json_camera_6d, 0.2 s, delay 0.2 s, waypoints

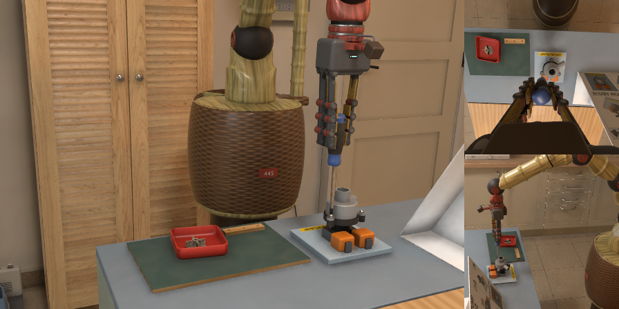R 197 -37 963, -4 96 27, 89 -9 45, 32. Base. Camera 445, 2 -97 -26
{"arm": {"position": [0.197, -0.037, 0.963], "rotation": [-0.462, -0.256, 0.849, 0.886, -0.095, 0.453], "gripper": 0.032}, "base": [0.000, 0.000, 0.000]}

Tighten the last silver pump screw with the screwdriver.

{"arm": {"position": [0.197, -0.033, 0.964], "rotation": [-0.445, -0.250, 0.860, 0.895, -0.086, 0.438], "gripper": 0.021}, "base": [0.000, 0.000, 0.000]}
